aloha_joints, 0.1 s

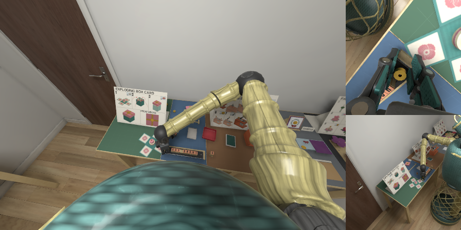R joints 88 17 58 125 -112 -65 6, 435 65 46, 0 0 -100, 95 31 0, 27. Torso joints 778. Base. Camera 126 1 820, 62 1 -78, 2 -100 0
[1.544, 0.292, 1.012, 2.187, -1.949, -1.138, 0.104, 0.24, 0.778, 0.000, 0.000, 0.000]

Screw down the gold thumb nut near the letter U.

[1.604, 0.261, 0.951, 2.205, -1.937, -1.068, -0.300, 0.24, 0.776, 0.000, 0.000, 0.000]
